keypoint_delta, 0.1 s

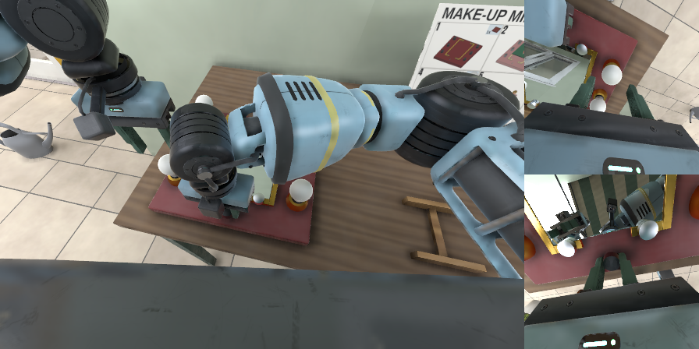R -72 388 152, -1 100 -1, 98 0 -21, 26. L -196 287 238, 0 100 0, -100 0 6, 57. Base. Camera 1228, 0 85 52, 100 0 0

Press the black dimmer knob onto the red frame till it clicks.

R501502501486500502514500498 L500500501 B500500500
